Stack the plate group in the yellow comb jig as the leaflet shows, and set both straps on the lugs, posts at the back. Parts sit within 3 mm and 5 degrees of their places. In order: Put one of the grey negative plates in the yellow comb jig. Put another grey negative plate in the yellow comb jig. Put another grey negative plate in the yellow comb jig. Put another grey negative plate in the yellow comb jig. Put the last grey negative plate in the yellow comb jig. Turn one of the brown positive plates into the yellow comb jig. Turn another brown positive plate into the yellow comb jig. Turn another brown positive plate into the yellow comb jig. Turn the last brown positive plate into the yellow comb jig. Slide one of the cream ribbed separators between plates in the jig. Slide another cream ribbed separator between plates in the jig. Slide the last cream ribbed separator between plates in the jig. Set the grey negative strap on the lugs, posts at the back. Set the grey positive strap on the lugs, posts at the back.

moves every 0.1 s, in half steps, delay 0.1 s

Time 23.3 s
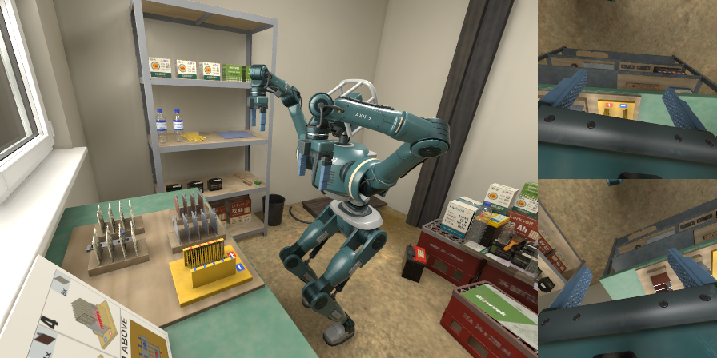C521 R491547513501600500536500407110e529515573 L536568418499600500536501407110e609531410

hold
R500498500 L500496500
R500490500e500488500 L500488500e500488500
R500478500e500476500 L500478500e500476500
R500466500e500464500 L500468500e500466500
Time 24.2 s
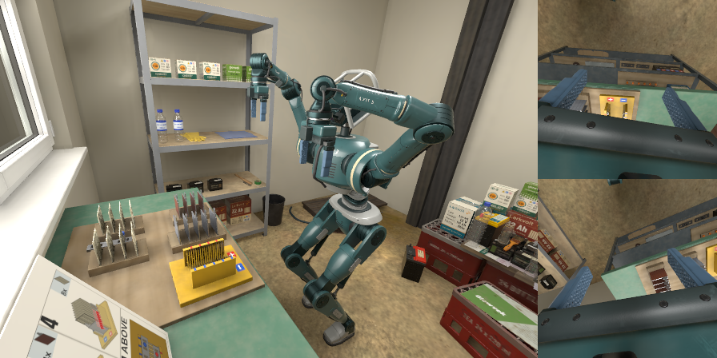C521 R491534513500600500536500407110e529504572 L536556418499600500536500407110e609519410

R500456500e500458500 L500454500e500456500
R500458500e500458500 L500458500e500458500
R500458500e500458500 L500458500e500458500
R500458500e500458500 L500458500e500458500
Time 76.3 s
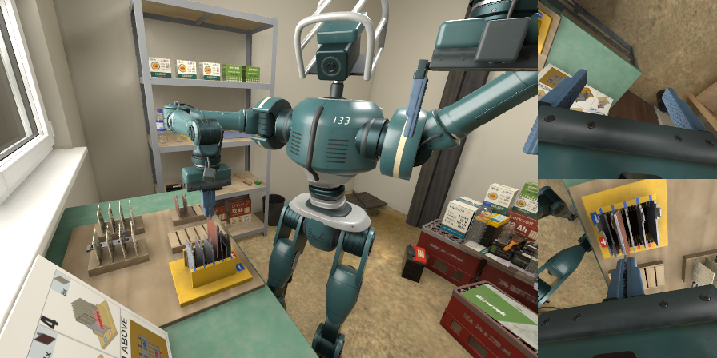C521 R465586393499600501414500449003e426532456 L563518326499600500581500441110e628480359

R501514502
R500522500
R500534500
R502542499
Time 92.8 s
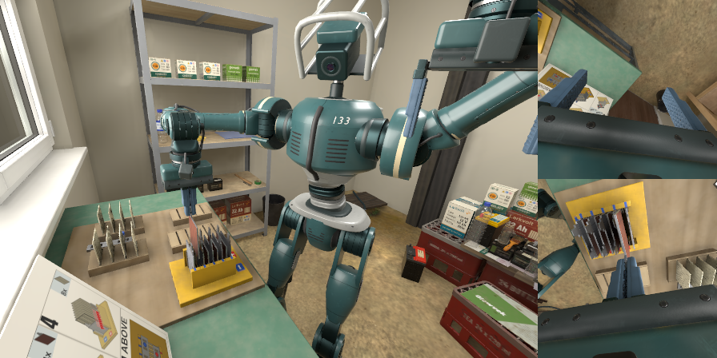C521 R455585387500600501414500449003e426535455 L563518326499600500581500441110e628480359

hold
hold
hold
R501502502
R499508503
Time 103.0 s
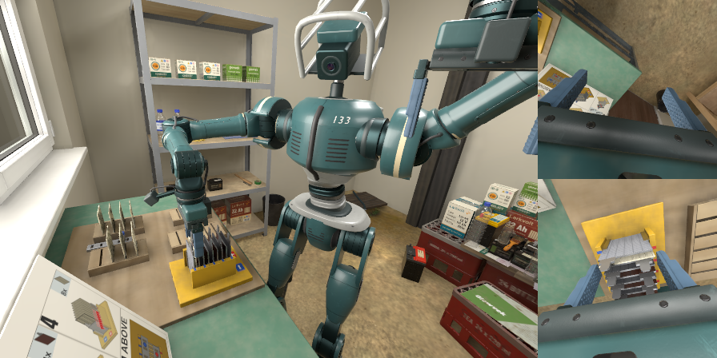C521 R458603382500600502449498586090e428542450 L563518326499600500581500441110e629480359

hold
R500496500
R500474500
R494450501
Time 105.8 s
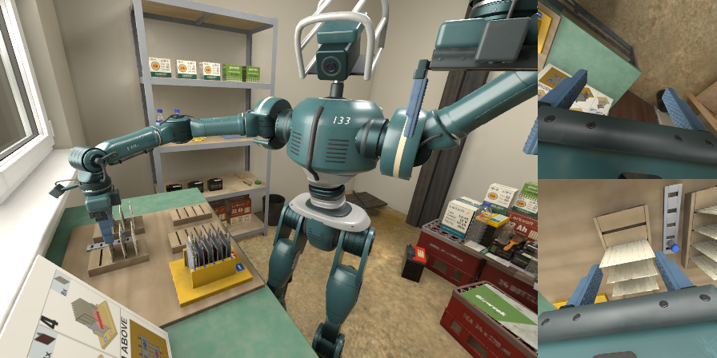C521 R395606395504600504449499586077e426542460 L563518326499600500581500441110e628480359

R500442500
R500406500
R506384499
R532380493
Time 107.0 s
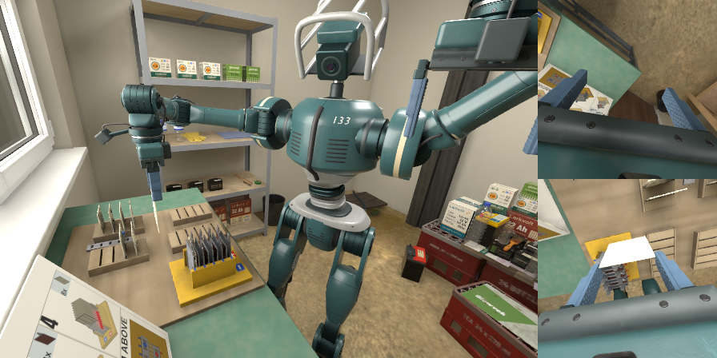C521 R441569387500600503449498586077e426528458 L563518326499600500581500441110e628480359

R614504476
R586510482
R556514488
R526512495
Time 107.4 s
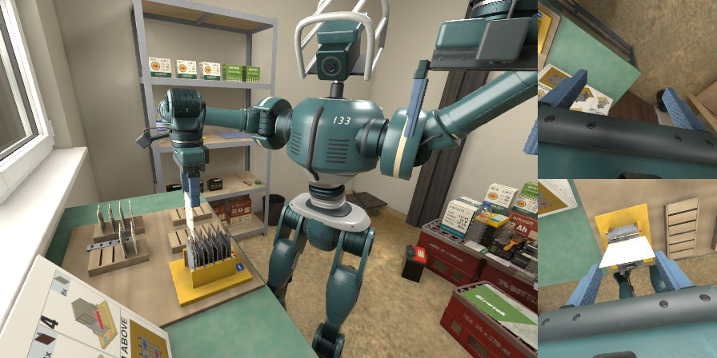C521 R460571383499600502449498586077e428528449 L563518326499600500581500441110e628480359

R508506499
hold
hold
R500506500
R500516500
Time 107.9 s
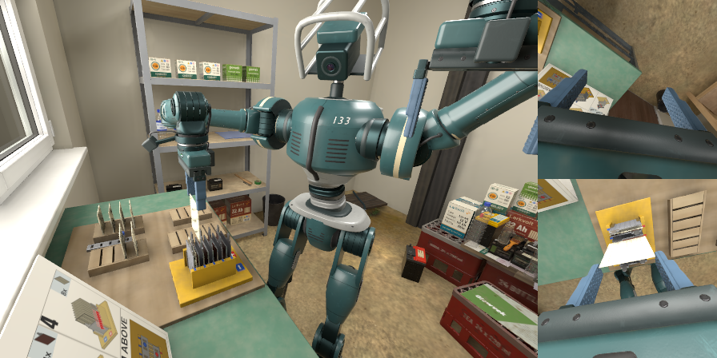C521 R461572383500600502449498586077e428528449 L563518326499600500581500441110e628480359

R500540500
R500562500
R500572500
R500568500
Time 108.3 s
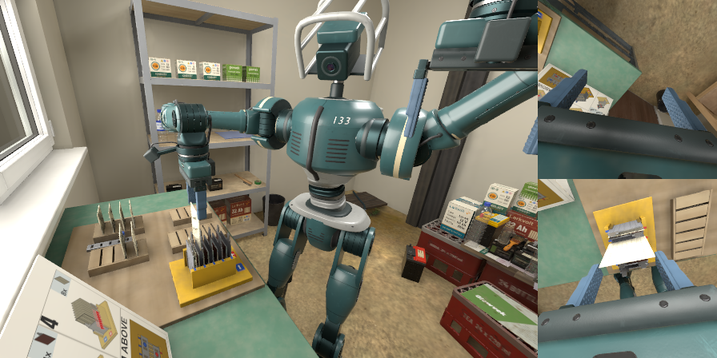C521 R461582383500600502449498586077e428533449 L563518326499600500581500441110e628480359

R500556500
R500548500
R500552500
R500558500
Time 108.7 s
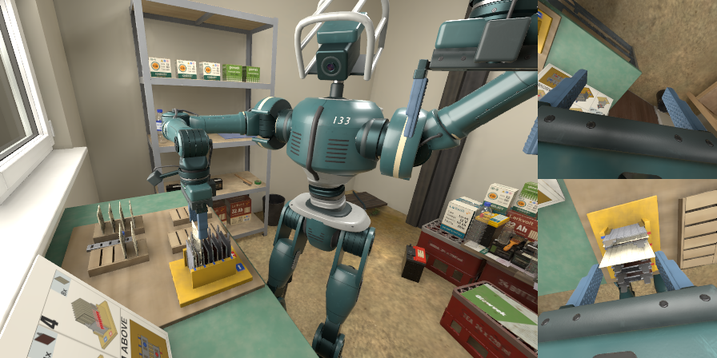C521 R461594383500600502449498586077e428539449 L563518326499600500581501441110e628480359

R500550500
R500534500
R500516500
hold
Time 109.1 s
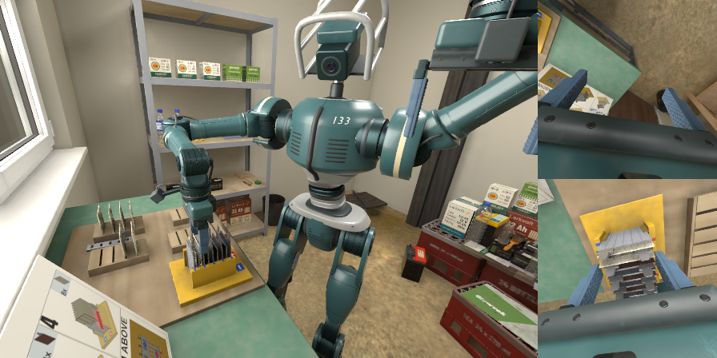C521 R461603383500600502449498586077e428542450 L563518326499600500581500441110e628480359

hold
R500500500500500500513
hold
hold
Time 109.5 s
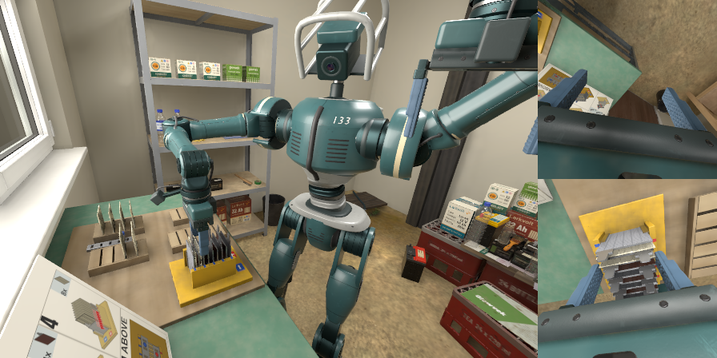C521 R461603383500600502449498586086e428542450 L563518326499600500581500441110e628480359

hold
R500486500
R500464500e498478501
R485444505e494466511
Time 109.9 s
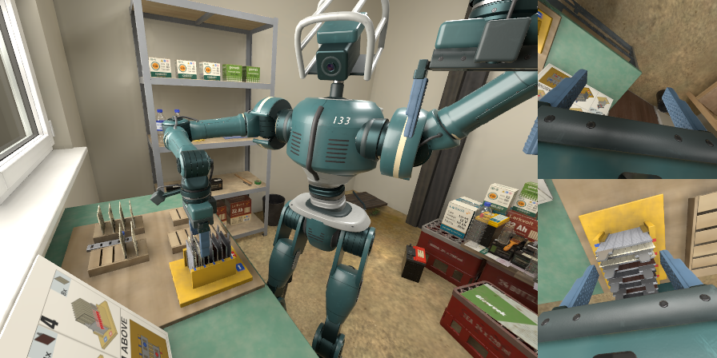C521 R461601383500600502449498586090e428540450 L563518326499600500581500441110e629480359

R457438512
R424450521501500497500
R396466526
R381486533
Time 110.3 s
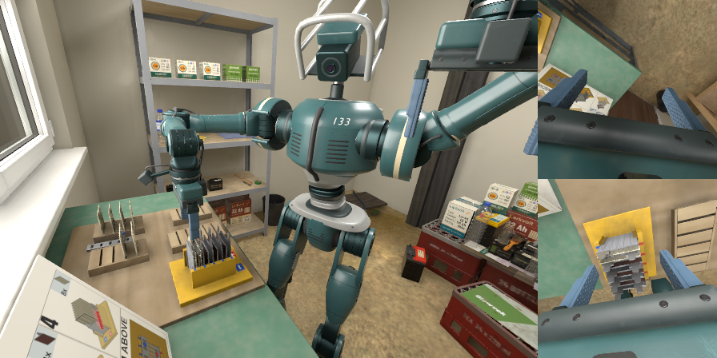C521 R450590386501600502449499586090e426535458 L563518326499600500581501441110e628480359

R376494535502500499500
R376500535502500499500
R375504533502500499500
R379512534502500499500
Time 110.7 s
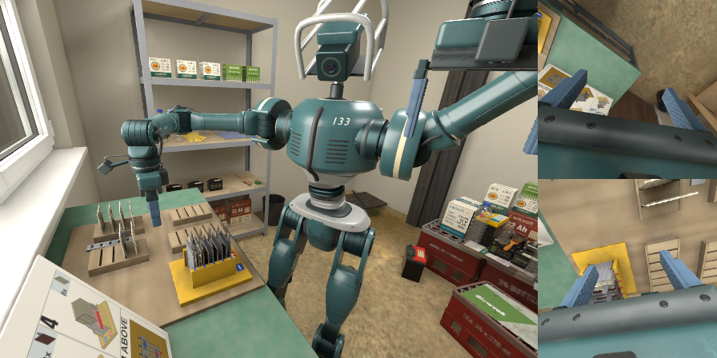C521 R423589393502600503449499586090e425536467 L563518326499600500581501441110e628480359

R389526531502500499500
R415546525
R451566513500500500500e501516497
R482572504
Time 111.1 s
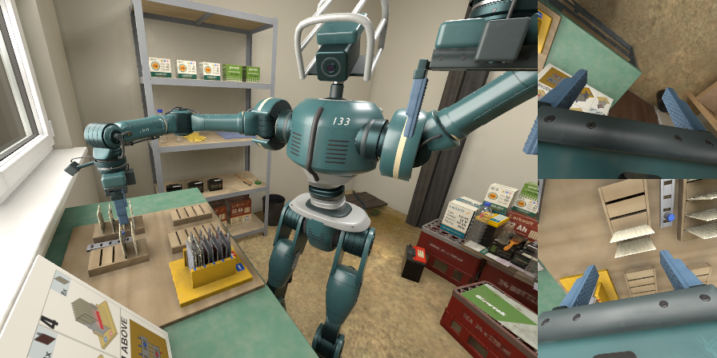C521 R403595399504600504449499586090e425538468 L563518326499600500581500441110e628480359

R496560500
R500540500
hold
R501504497
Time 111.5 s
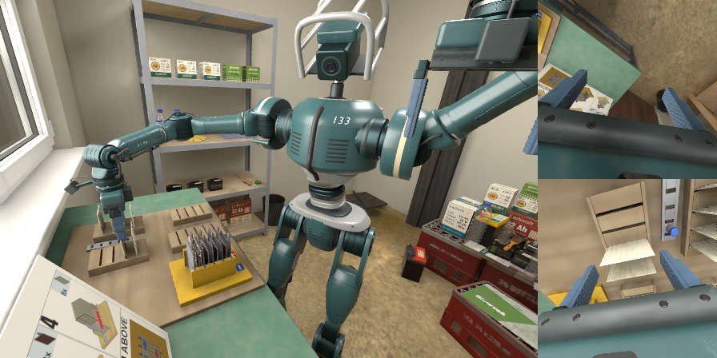C521 R402606399504600504449499586090e425541467 L563518326499600500581500441110e629480359

hold
hold
R500500500500500500460
R500500500500500500460
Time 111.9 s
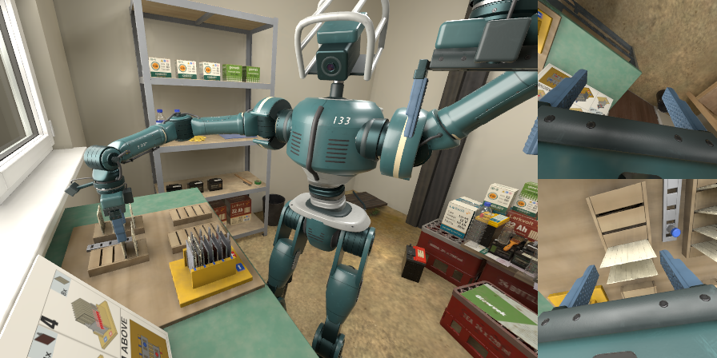C521 R402607399504600503449499586089e425541467 L563518326499600500581501441110e628480359

R500500500500500500460
R500500500500500500460
R500500500500500500490
R500500500500500500490
R500486500500500500490
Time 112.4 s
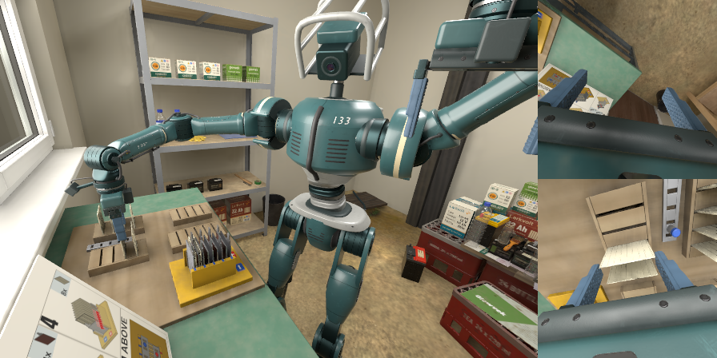C521 R402606399504600503449499586077e425541467 L563518326499600500581500441110e628480359

R500462500
R502428499
R504398500
R520384496
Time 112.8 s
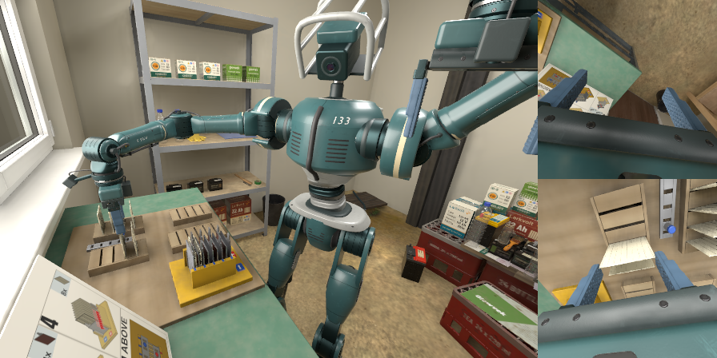C521 R402596399503600503449499586077e425537468 L563518326499600500581500441110e628480359

R543386490500500500500
R573406481501500502500
R599434476e502470490
R617462472500500500500
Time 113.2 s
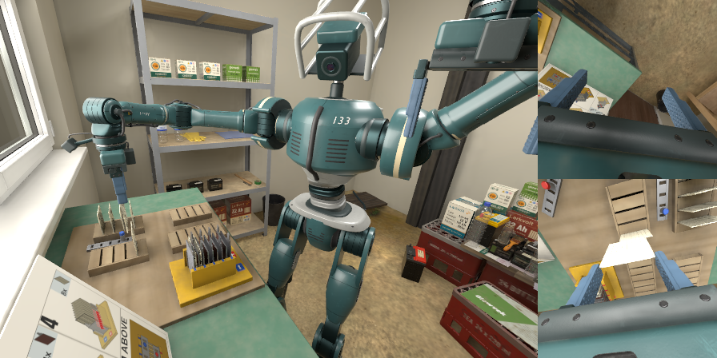C521 R413574396502600503449498586077e425530467 L563518326499600500581500441110e628480359

R623482472498500501500
R624492469
R626496468
R622498470500500500500
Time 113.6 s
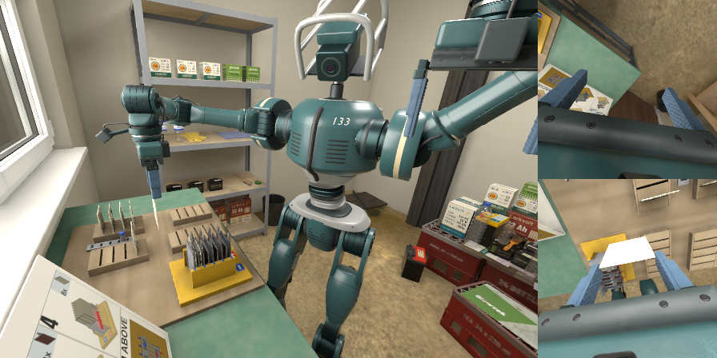C521 R438570390501600502449498586077e426528460 L563518326499600500581500441110e628480359

R615500473
R593506478
R565512484
R535514491
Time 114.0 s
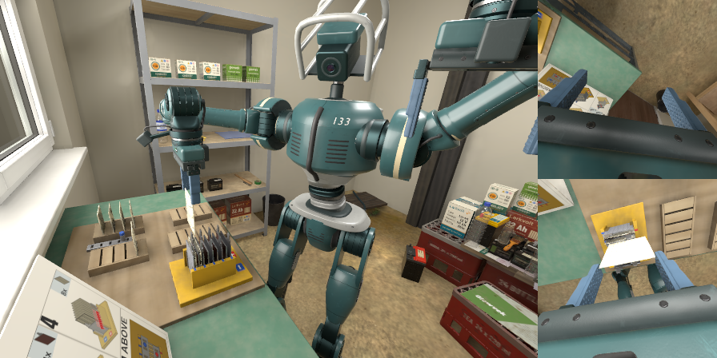C521 R460570385500600502449498586077e428527450 L563518326499600500581500441110e628480359

R514508496498500501500
hold
hold
hold
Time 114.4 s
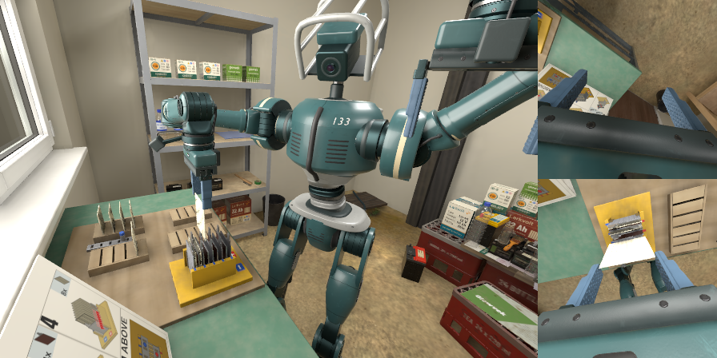C521 R463572384500600502449498586077e428527449 L563518326499600500581500441110e628480359

R497506499
R497516499
R500540500
R501564502
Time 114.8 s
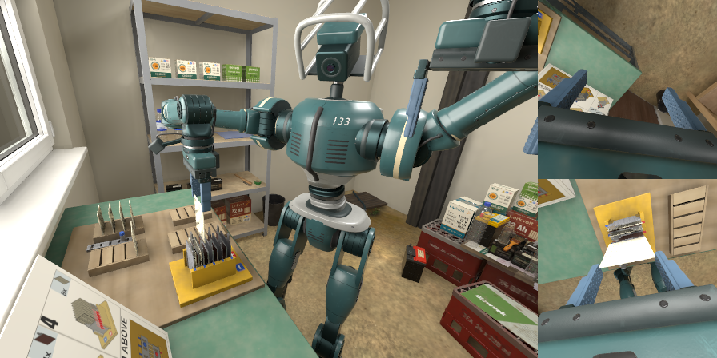C521 R463576384500600502449498586077e428529449 L563518326499600500581500441110e628480359

R500572500
R500568500
R500556500e499516503
R500548500
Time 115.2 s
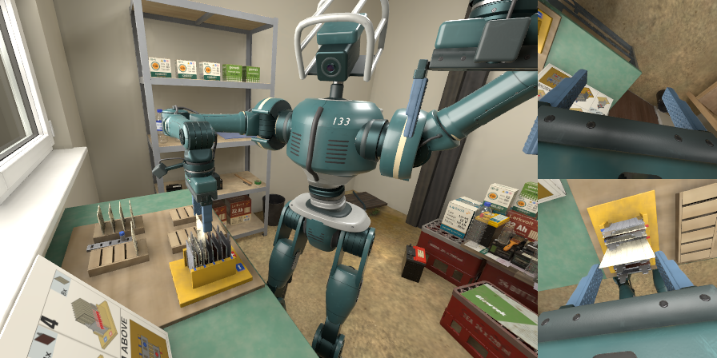C521 R463590384500600502449498586077e428535450 L563518326499600500581500441110e628480359

R500550500
R500558500
R500550500
R500534500
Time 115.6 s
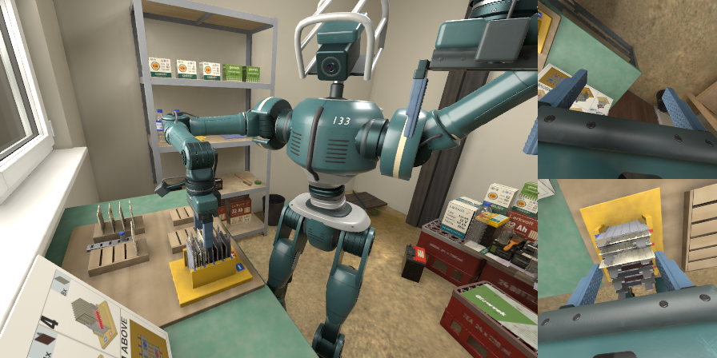C521 R463601385500600502449498586077e428540450 L563518326499600500581500441110e628480359

R500518500
hold
R500500500
hold
R500500500500500500513
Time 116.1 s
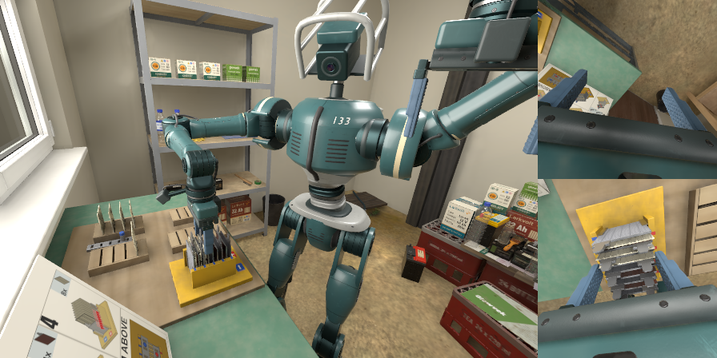C521 R463603385500600502449498586077e428541450 L563518326499600500581500441110e628480359

hold
hold
hold
R500496500
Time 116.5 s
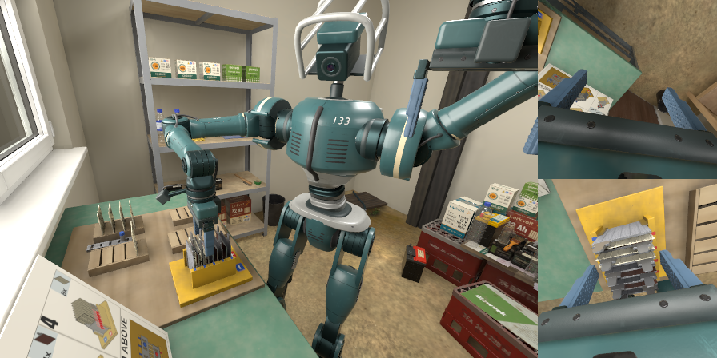C521 R463603385500600502449498586090e428541450 L563518326499600500581500441110e628480359

R500476500
R498452501
R483440505
R460442513
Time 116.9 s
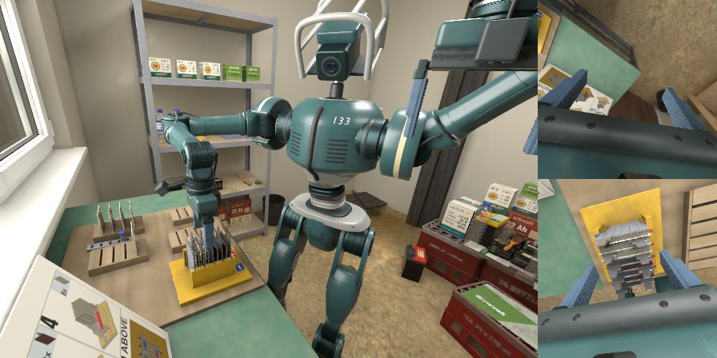C521 R462595385499600501449499586090e428537451 L563518326499600500581501441110e628480359

R424458525501500497500
R395476535
R380490540503500497500
R378496541
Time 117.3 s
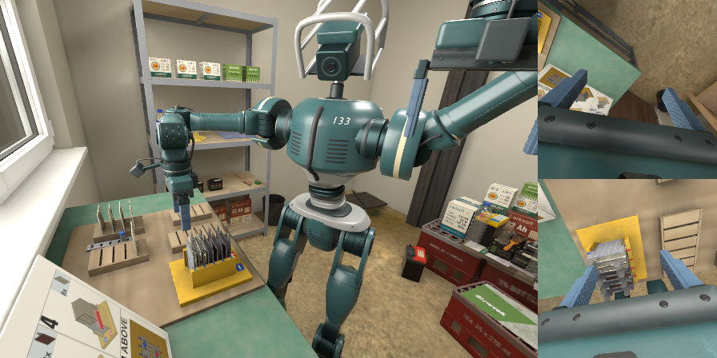C521 R442589391502600502449499586090e425535464 L563518326499600500581500441110e628480359

R378502541502500499500
R380506540502500499500e499496542
R388518539e500498530
R401534533
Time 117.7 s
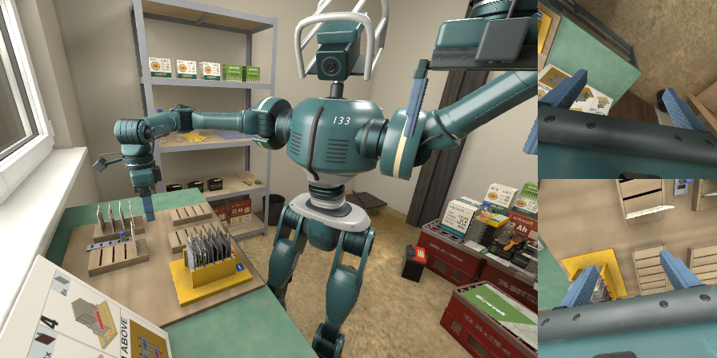C521 R417590400504600503449499586090e425535473 L563518326499600500581501441110e629480359

R434556523500500500500
R467570510
R490566502
R499550498
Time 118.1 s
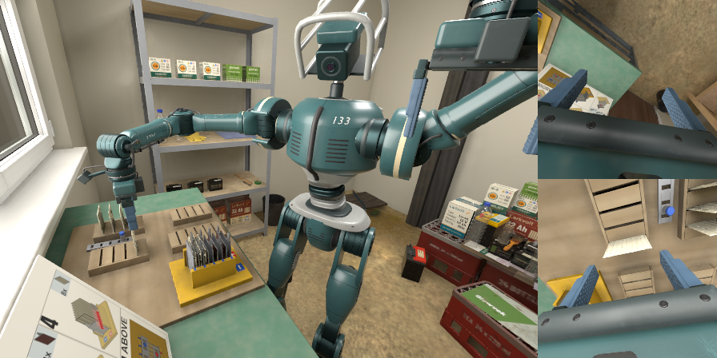C521 R408603403504600503449499586090e425539473 L563518326499600500581501441110e629480359

R502528499
hold
hold
hold
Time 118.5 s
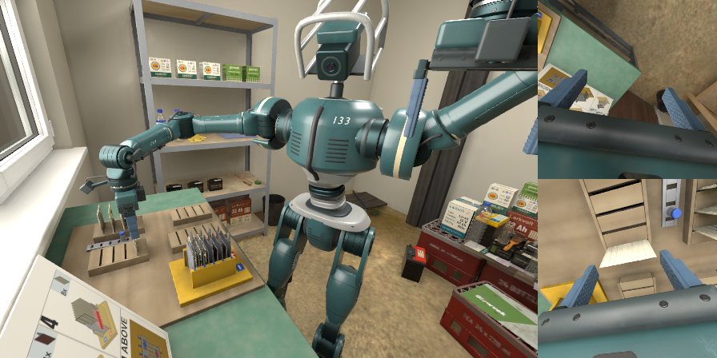C521 R408606403504600503449499586090e425541473 L563518326499600500581500441110e628480359

R500500500500500500460
R500500500500500500460
R500500500500500500460
R500500500500500500460
R500500500500500500490
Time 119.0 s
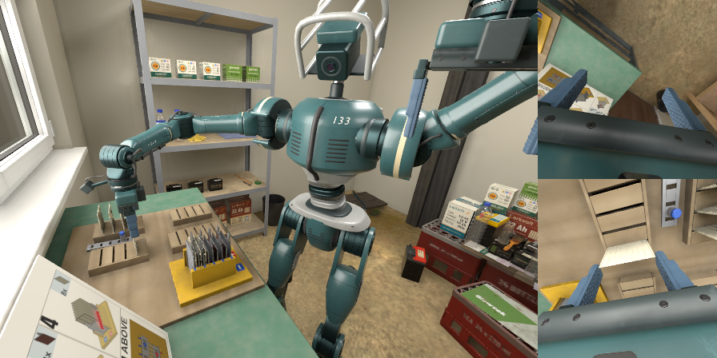C521 R408606403504600503449499586077e425541473 L563518326499600500581500441110e628480359

R500500500500500500490
R500486500500500500490
R500464500
R502434499
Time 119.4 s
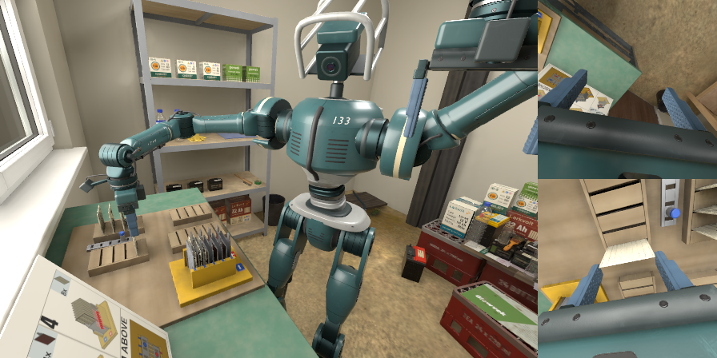C521 R408603403503600503449499586077e425539474 L563518326499600500581500441110e628480359

R507404497
R523388492
R543388488501500502500
R565406480e501464487
